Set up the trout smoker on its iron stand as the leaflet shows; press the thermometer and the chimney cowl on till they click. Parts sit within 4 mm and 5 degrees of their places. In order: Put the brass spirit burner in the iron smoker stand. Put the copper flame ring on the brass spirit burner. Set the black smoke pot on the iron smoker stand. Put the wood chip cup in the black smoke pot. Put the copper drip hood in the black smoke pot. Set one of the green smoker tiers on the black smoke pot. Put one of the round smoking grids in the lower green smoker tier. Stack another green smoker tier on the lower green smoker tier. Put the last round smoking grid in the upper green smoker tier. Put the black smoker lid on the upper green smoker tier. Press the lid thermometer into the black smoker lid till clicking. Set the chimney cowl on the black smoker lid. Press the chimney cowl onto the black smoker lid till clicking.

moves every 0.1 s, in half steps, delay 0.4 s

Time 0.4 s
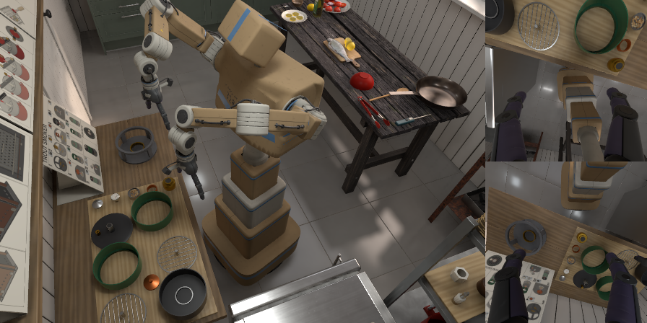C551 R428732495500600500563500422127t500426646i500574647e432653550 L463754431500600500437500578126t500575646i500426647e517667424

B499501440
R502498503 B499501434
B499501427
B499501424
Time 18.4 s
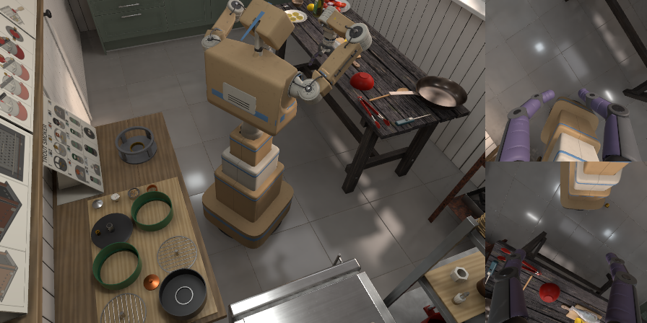C551 R613768629500600500420500560127t500426646i500574647e629695578 L544819707505596529598500483038t500528646i500474647e495727695

R498540497e501544504 L499540498e502550503
R498540497e501544504 L499538498e502548503
R499542498e502546506 L499542498e502550503
R499542498e502546506 L499540498e502550503
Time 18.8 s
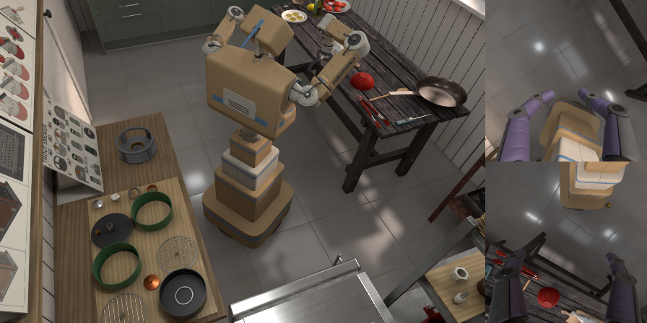C551 R613777629500600500420500560127t500426646i500574647e630703578 L544828707505596529598500483038t500528646i500474647e495737696

R499542498e502546506 L499542498e502550503
R498542497e503546505 L499542498500500500500e503550505
R498542497e503546505 L499542498e503550505
R499542498e502546506 L499542498e503552505
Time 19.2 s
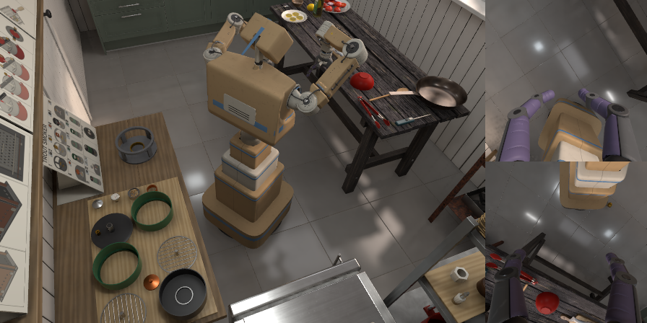C551 R613786629500600500420500560127t500426646i500574647e630713578 L544837707505596529598500483038t500528646i500474647e495747697

R499542498e502546506 L499542498e502552506
R498544497e504548507 L498544497e502552506
R498542497e504546507 L498542497e503550505
R499540498e503544505 L499538498e503548505
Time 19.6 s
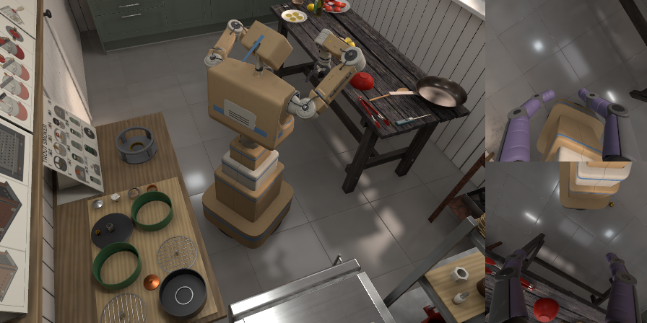C551 R613796629500600500420500560127t500426646i500574647e631722578 L544847707505596529598500483038t500528646i500474647e495757698

R499538498e502542506 L499538498e503548505
R499540498e504544507 L499540498e503550505
R499538498e504542507 L499538498e503548505
R501536497e503540505 L499534498e503546505
